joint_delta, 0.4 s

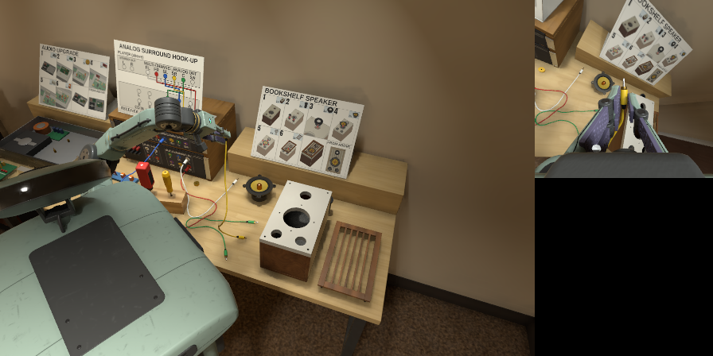R joints 25 110 45 104 -84 -98 -95, 305 -512 1228, 9 -73 -68, -63 -57 53, 11. Torso joints 608. Base. Camera -506 -9 1921, 56 -47 -68, -64 -76 1

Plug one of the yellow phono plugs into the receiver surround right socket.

R446446565504503465582489 B500500500
